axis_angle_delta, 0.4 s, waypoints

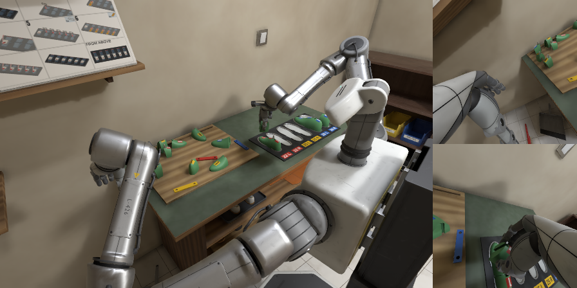R 541 -316 141, 1 2 -100, 68 -73 -1, 28, tips 15 29 134, 25 74 135, 6 72 135, -12 47 60. L 520 430 250, 0 0 -100, -100 0 0, 104, tips 9 10 133, 25 -112 135, 7 -113 135, -11 -113 131. Base. Camera -76 597 761, 60 -58 -56, -70 -71 -3

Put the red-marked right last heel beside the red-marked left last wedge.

right position: -4.9 -9.2 -3.2; rotation: -0.03 0.03 -1.00 36.9; gripper: 1.3; thumb: 0.0 2.4 -0.8; index: -0.1 -1.3 -0.3; middle: 0.0 -1.2 -0.4; ring: 0.0 -0.1 0.0
left position: 0.0 0.0 0.0
base: 0.0 0.0 0.0
